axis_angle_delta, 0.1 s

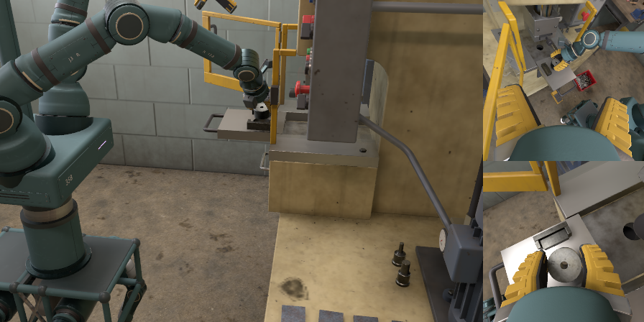R 642 238 960, 18 58 -80, 95 -31 0, 47. L 479 397 1212, 47 -59 -66, -64 -74 20, 87. Camera 784 -1152 1485, -13 88 -45, 99 15 0

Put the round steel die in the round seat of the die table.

right position: -0.1 -0.1 -0.1; gripper: 3.7
left position: 0.0 0.0 0.0; gripper: 8.7
